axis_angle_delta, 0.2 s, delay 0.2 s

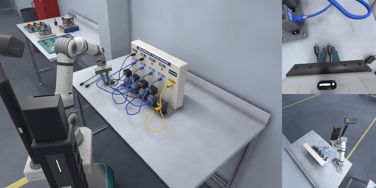R 399 -248 15, -47 -17 -86, -34 94 0, 17. Base. Camera -869 -287 811, 80 -13 -58, -16 -99 0

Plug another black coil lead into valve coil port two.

position: -0.1 0.2 0.4; rotation: 0.98 0.10 0.18 0.3; gripper: 0.0
